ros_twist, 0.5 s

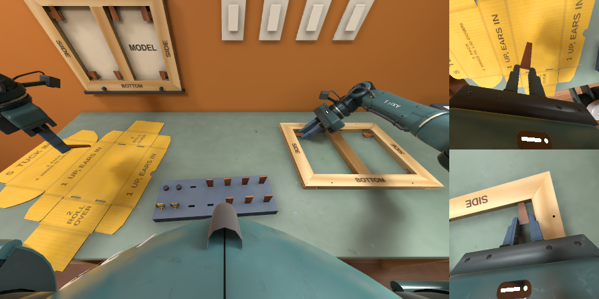R 569 -322 816, 1 59 -81, 100 -2 0, 20. L 381 428 937, 0 0 -100, -50 -87 0, 19. Base. Head 0 47. Camera 109 0 1216, 68 0 -73, 0 -100 0

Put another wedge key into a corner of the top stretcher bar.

right_twist: {linear: {x: 0.000, y: 0.013, z: 0.001}, angular: {x: 0.00, y: 0.00, z: 0.00}}
right_gripper: {position: 0.019}
left_twist: {linear: {x: 0.000, y: 0.000, z: 0.000}, angular: {x: 0.00, y: 0.00, z: 0.00}}
left_gripper: {position: 0.000}
cmd_vel: {linear: {x: 0.000, y: 0.000}, angular: {z: 0.000}}
head: {pan: 0.00, tilt: 0.00}
